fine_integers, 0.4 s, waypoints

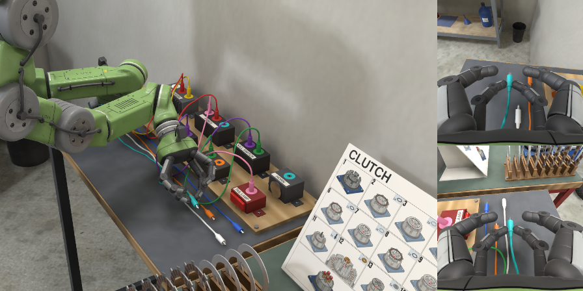R 401 -242 73, -7 -81 -58, -100 8 0, 36, tips 18 -26 131, 18 26 130, -18 12 146, -18 -11 145. L 401 320 74, -7 82 -57, 100 9 0, 36, tips 18 26 131, 18 -26 130, -18 -12 146, -18 10 145. Base. Camera -161 -1246 904, 45 72 -52, 85 -53 1
40075,-24199,7328,15641,-17019,8099,3622,1842,-2616,13070,1842,2606,13032,-1842,1156,14583,-1842,-1094,14496,40108,32040,7352,-15580,-17010,-8185,3630,1842,2618,13084,1842,-2612,13015,-1842,-1213,14552,-1842,1040,14494,0,0,0

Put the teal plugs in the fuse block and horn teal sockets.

40371,-24343,8002,15616,-17414,7970,3631,1842,-2557,12994,1842,2602,13126,-1942,-155,13998,-1842,100,14006,40423,31244,7988,-15565,-17377,-8011,3670,1842,2624,13082,1842,-2631,13023,-1942,112,13957,-1842,-167,13983,-4,3,-3
